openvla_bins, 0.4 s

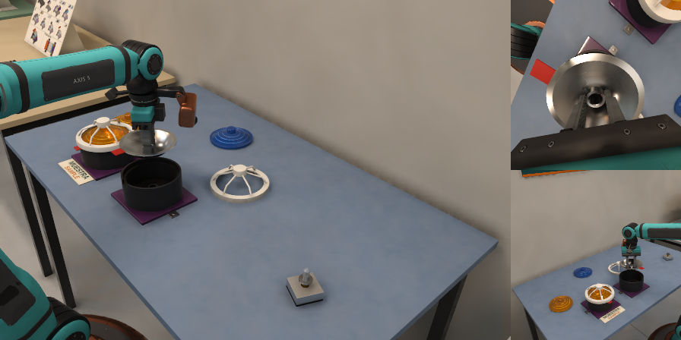R -268 -61 1200, -2 85 53, 0 -53 85, 31. Base. Camera 757, 2 -85 -53

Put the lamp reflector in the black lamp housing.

128 164 149 128 128 128 0 128 128 128
